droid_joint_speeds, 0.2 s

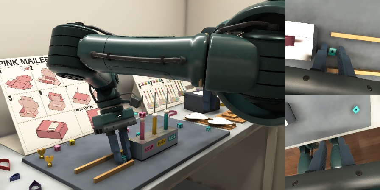R joints 123 45 -123 128 -76 70 75, 348 -172 124, 0 0 -100, -2 -100 0, 25. L joints 93 26 -111 84 111 -83 48, 438 126 27, -34 3 -94, 9 100 0, 21. Torso joints 338. Base. Camera -101 686 370, 63 -75 -22, -76 -65 1

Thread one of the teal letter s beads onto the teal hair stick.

[0.00, 0.00, 0.00, 0.00, 0.00, 0.00, 0.00, 0.77, 0.00, 0.00, 0.00, 0.00, 0.00, 0.00, 0.00, 0.92, 0.000, 0.000, 0.000, 0.00]
